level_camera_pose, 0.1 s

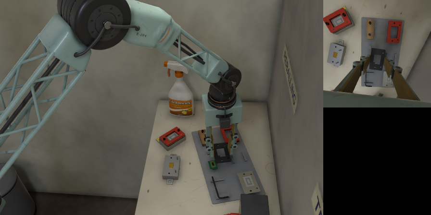R 131 986 837, 2 100 1, 100 -2 7, 55. Camera 1059, -6 67 74, 100 9 0
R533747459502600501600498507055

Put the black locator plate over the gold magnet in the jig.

R519746457500600500600500502052
